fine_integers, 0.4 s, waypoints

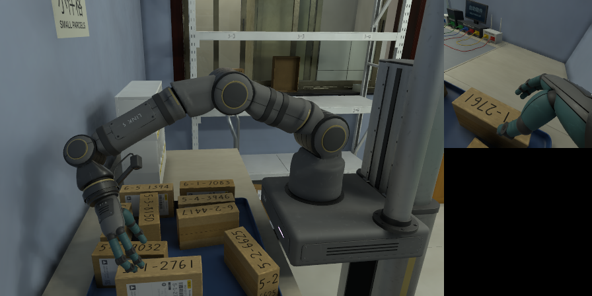R 477 203 142, -50 0 -87, 1 100 0, 60, tips 13 3 105, 18 76 106, 3 77 105. Base. Camera 384 710 527, -11 -93 -34, -99 11 1
47742,20259,14154,-78,-26173,-23,6049,1281,337,10462,1767,7570,10559,349,7722,10527,0,0,0

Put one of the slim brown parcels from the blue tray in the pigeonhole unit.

47345,20145,10130,-80,-26224,-14,6043,1283,265,10461,1767,7540,10562,347,7560,10527,-10,-7,-1
